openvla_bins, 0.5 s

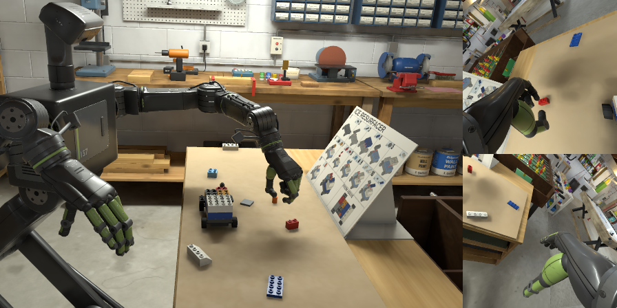R -229 138 708, -5 94 33, 97 12 -21, 96, tips 15 -12 123, 21 106 124, 4 106 125, -13 107 122, -28 104 102. L 129 125 1118, -4 94 34, -65 -29 70, 12, tips 18 -28 107, 18 -66 108, 7 -43 74, -9 -40 66, -21 -39 59. Base. Camera 563, 5 -94 -33

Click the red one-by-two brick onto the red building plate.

128 128 128 128 128 128 255 128 128 128 128 128 128 128 128 128 128 128 128 128 128 128 155 157 124 126 170 143 34 128 128 128 128 128 128 128 128 128 128 128 128 128 128 128 128 128 128
